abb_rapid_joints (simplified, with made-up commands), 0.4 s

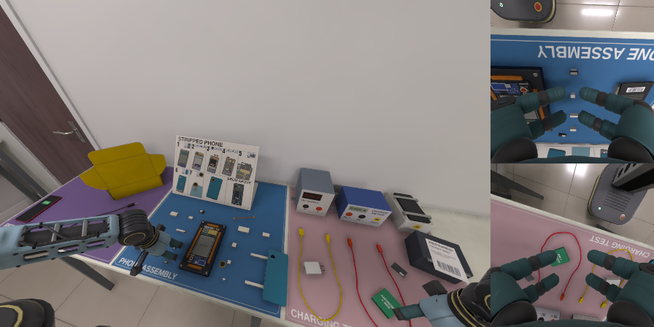R joints 70 99 -87 139 -100 77 112, 299 -338 131, 0 0 -100, -32 95 0, 35, tips 19 -26 110, 19 26 110, -19 26 111, -19 -26 110. L joints 60 94 -95 130 59 -55 -42, 331 359 46, 18 1 -98, -3 100 0, 15, tips 19 16 109, 19 -16 109, -19 -15 109, -19 16 109. Torso joints 781. Base. Camera 135 22 645, 77 20 -61, 25 -97 0
T_ROB_R: MoveAbsJ [69.9,99.0,-86.6,138.6,-100.4,76.6,112.2], v10, fine, tool0;
T_ROB_R: g_MoveTo 35.4;
T_ROB_R: Set_thumb [18.6,-25.8,110.1];
T_ROB_R: Set_index [18.6,25.8,110.3];
T_ROB_R: Set_middle [-18.6,25.9,110.6];
T_ROB_R: Set_ring [-18.6,-25.8,110.3];
T_ROB_L: MoveAbsJ [59.8,94.4,-94.9,130.1,58.7,-55.1,-42.4], v10, fine, tool0;
T_ROB_L: g_MoveTo 15.0;
T_ROB_L: Set_thumb [18.5,15.6,109.1];
T_ROB_L: Set_index [18.6,-15.5,109.3];
T_ROB_L: Set_middle [-18.6,-15.4,108.8];
T_ROB_L: Set_ring [-18.6,15.5,108.8];
Set_torso [780.8];
Set_base [0.0,0.0,0.0];

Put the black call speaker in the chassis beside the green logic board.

T_ROB_R: MoveAbsJ [69.9,99.1,-86.7,138.7,-100.4,76.6,112.3], v10, fine, tool0;
T_ROB_R: g_MoveTo 35.3;
T_ROB_R: Set_thumb [18.6,-26.1,110.1];
T_ROB_R: Set_index [18.6,25.1,110.8];
T_ROB_R: Set_middle [-18.6,25.7,110.5];
T_ROB_R: Set_ring [-18.6,-25.1,110.8];
T_ROB_L: MoveAbsJ [58.8,94.0,-95.6,129.2,57.7,-53.8,-42.2], v30, fine, tool0;
T_ROB_L: g_MoveTo 14.9;
T_ROB_L: Set_thumb [18.5,15.5,109.2];
T_ROB_L: Set_index [18.6,-15.4,109.4];
T_ROB_L: Set_middle [-18.6,-15.3,108.9];
T_ROB_L: Set_ring [-18.6,15.4,108.9];
Set_base [-0.2,0.0,0.0];
